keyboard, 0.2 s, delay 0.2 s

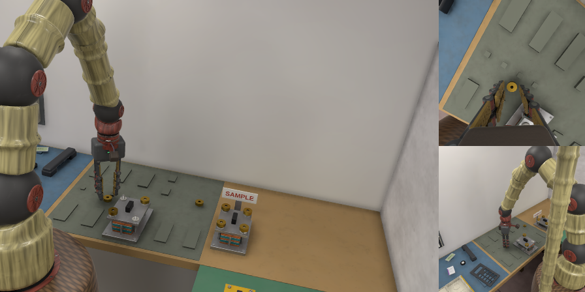R -250 840 1224, 0 100 0, 90 0 44, 35. Base. Camera 883, 6 47 88, 99 -12 0

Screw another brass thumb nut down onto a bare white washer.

> f5
